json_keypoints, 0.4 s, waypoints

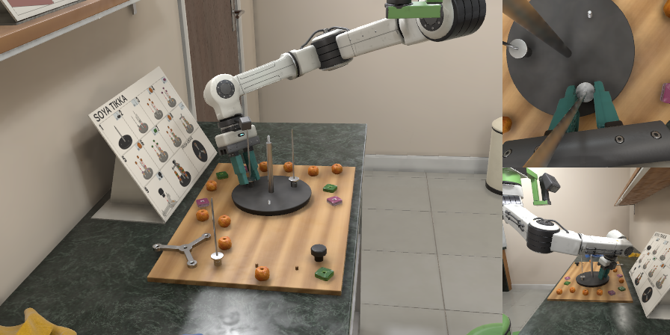R 783 40 870, -30 27 -92, 68 73 0, 25. Base. Camera 475 1347 1494, 20 -89 -41, -98 -20 -6
{"arm": {"points": [818.8, 8.2, 980.4, 768.1, 24.0, 870.5, 798.3, 56.8, 870.3]}, "base": [0.0, 0.0, 0.000]}

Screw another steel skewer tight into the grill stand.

{"arm": {"points": [807.4, -1.7, 981.0, 773.7, 34.3, 871.1, 791.1, 44.6, 871.0]}, "base": [0.1, 0.0, 0.000]}
